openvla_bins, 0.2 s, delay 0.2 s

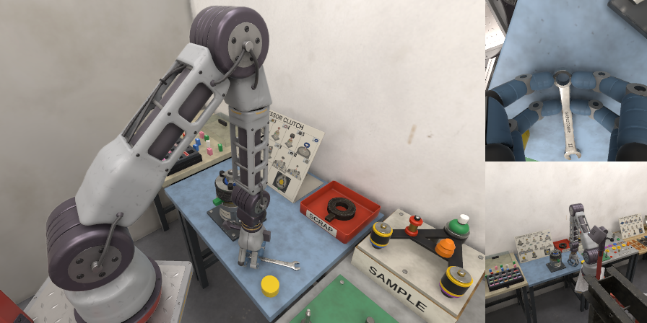R 35 301 816, 6 82 57, 33 -55 76, 17, tips 18 -19 131, 18 13 130, -18 12 130, -18 -13 130. Base. Camera 709, -6 -82 -56

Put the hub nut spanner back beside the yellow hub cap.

128 128 128 128 128 128 75 128 125 128 128 132 128 128 132 128 128 125 128 128 128 128
